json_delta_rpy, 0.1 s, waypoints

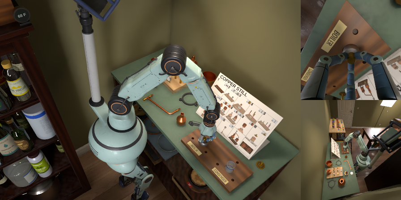R 318 -319 923, 0 0 -100, 98 18 0, 18, tips 0 -16 146, 16 9 146, -14 8 146. Base. Camera -386 -792 2157, 38 54 -75, 82 -57 0

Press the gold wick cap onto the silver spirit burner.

{"arm": {"position": {"x": 0.0, "y": 0.0, "z": 1.0}, "rotation": {"roll": 0.2, "pitch": 0.0, "yaw": -0.5}, "grip": 0.16, "thumb": {"thumb_x": 0.0, "thumb_y": -4.0, "thumb_z": 0.0}, "index": {"index_x": 3.0, "index_y": 2.0, "index_z": 0.0}, "middle": {"middle_x": -3.0, "middle_y": 2.0, "middle_z": 0.0}}, "base": {"forward": -0.1, "left": 0.0, "turn_left": 0.0}}
